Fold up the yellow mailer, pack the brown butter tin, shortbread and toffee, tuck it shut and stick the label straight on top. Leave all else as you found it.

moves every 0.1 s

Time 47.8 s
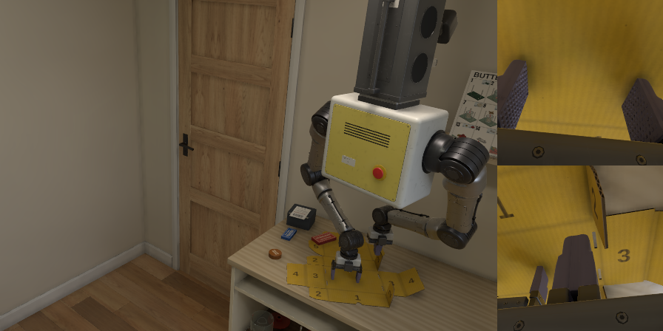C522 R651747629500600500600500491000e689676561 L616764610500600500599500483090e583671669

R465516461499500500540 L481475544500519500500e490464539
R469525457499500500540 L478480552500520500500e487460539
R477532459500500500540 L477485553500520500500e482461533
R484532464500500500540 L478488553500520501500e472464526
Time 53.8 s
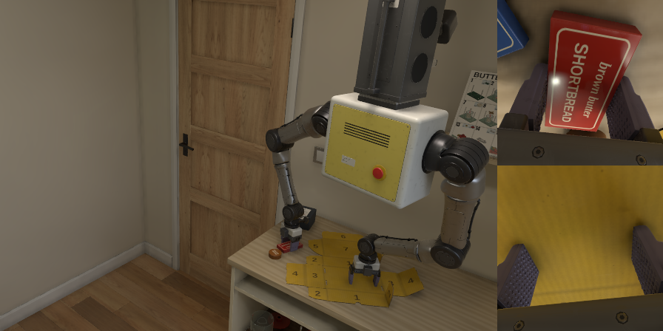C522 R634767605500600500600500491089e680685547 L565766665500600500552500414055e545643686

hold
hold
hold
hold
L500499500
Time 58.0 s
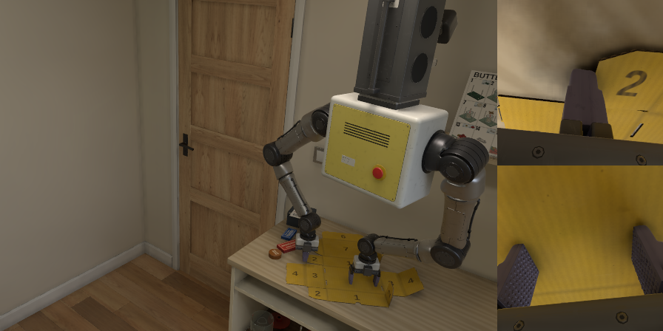C522 R634767605500600500600500491089e680685547 L580765641499600500600501491000e543654676

L508482500
L512479500
L516479499e503492508
L521481499
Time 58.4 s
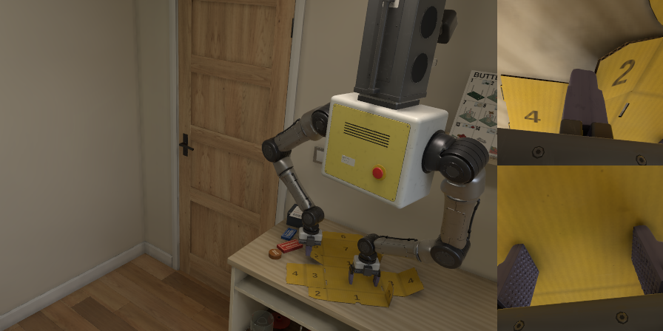C522 R634767605500600500600500491089e680684547 L583757641499600500600501491000e542651679

L526483498
L530487498
L533493498
L533500498
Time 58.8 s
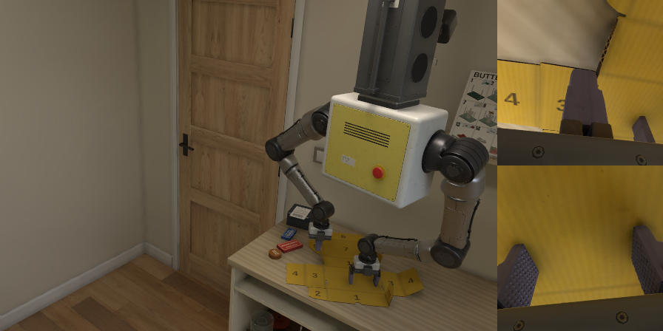C522 R634767605500600500600500491089e680684547 L594750640500600500600500491000e547651680

L530504497
L529510498
L527515498
L523519498e524516495
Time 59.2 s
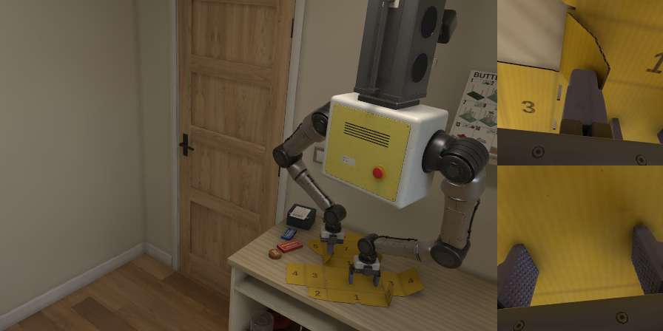C522 R634767605500600500600500491089e679685547 L606754639500600500600500491000e555658678

L518522499
L513522499
L507519499
L501506500
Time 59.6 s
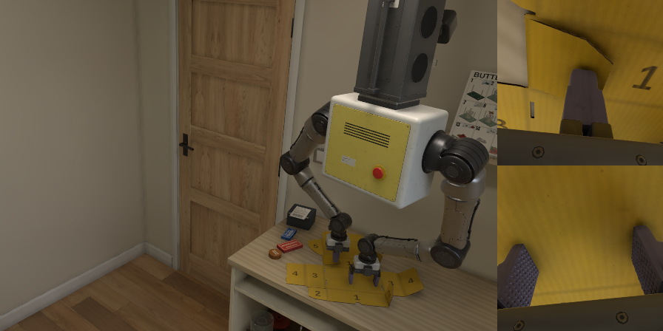C522 R634767605500600500600500491089e680685547 L612763638500600500600500491000e563664675

L496487501
L487471502
L477463502
L474466502e475475513
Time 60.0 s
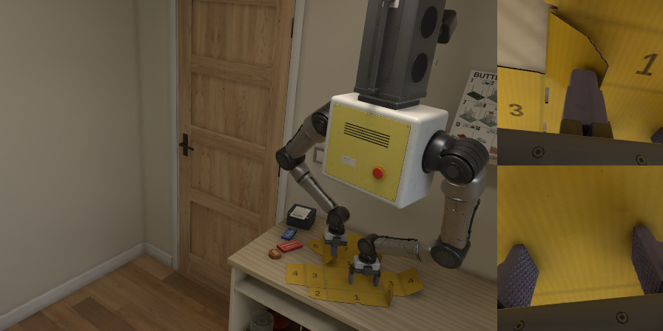C522 R634767605500600500600500491089e680685547 L607753639500600500600500491000e556658679

L479475502e482479510
L488485501
hold
hold
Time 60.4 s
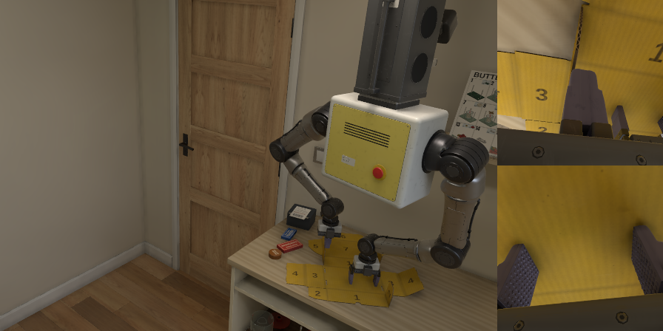C522 R634767605500600500600500491089e680685547 L601746639500600500600500491000e550652682

hold
L499500500
hold
hold
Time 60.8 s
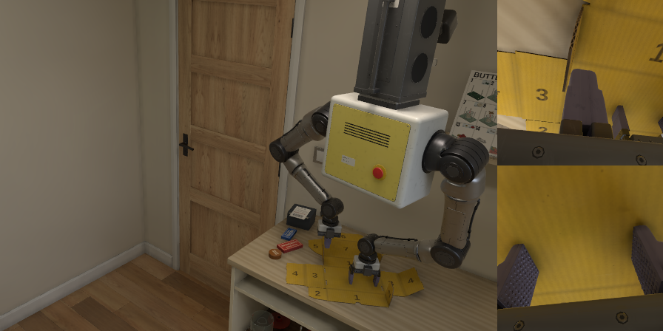C522 R634767605500600500600500491089e679685547 L601746639500600500600500491000e550652682

L493499500
L481498499
L468498495
L459500488
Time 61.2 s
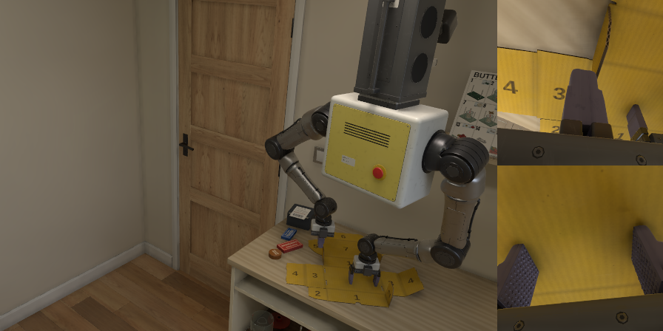C522 R634767605500600500600500491089e679685547 L592745638500600500600500491000e545649681

L456503481
L456505477e481496491
L457505476e483498491
L458506476e483499489
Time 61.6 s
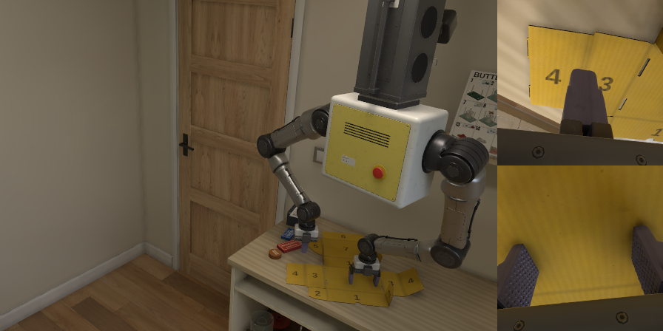C522 R634767605500600500600500491089e679685547 L573747628500600500600500491000e536647678

L457506475e483501487
L458507475e484501487
L463515478
L469526482
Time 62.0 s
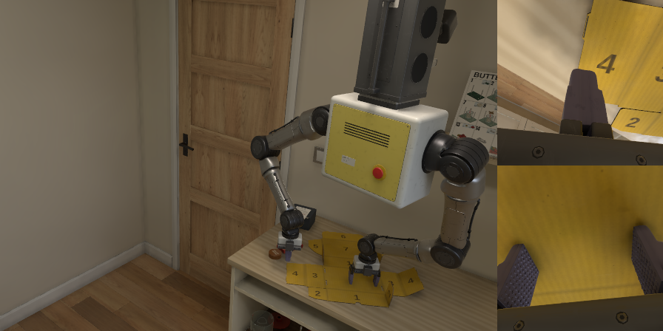C522 R634767605500600500600500491089e680685547 L556753619500600500600500491000e530648672

L480532488
L491531495
L500526499
L504520500e510513495
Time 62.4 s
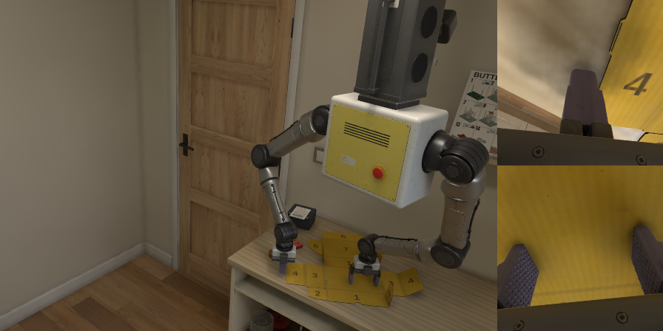C522 R634767605500600500600500491089e680685547 L553765616500600500600500491000e530656665

L505512500
L506505500
L506500500
L508499500
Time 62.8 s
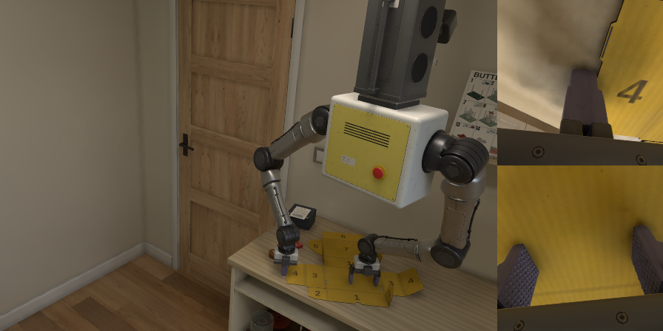C522 R634767605500600500600500491089e679684547 L555767616500600500600500491000e533658665

L506499500
L503497500
L503494499
L504490499
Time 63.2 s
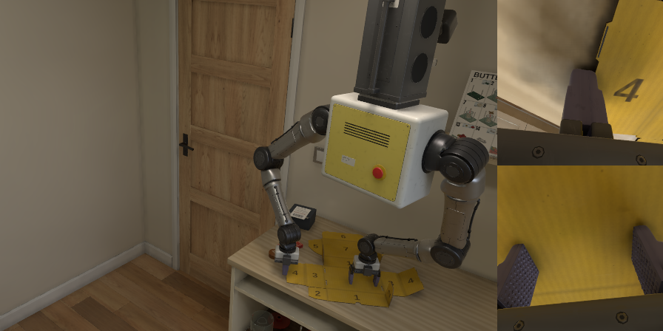C522 R634767605500600500600500491089e680684547 L556765616499600500600501491000e533658665

L506485499
L509481499
L513479499
L518477498
